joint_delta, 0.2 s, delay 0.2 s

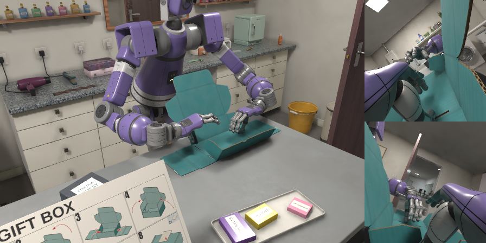R joints 36 38 -15 95 120 -72 -66, 414 -104 928, -10 74 -67, 26 67 70, 96, tips 15 -14 122, 21 106 124, 4 107 125, -13 107 122. L joints 40 43 -32 98 113 -57 -78, 418 76 867, 6 -57 -82, -8 82 -57, 44, tips 16 -21 120, 21 -80 125, 4 -80 125, -12 -81 122. Torso joints 447. Base. Camera 1214 -752 1467, -74 51 -44, 58 82 -3

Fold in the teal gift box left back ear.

R496446450528454531504500t499502501i500500500m500500500r500499500 L495493500487503496485520t501519502i500500500m500501500r500500500 B500500500
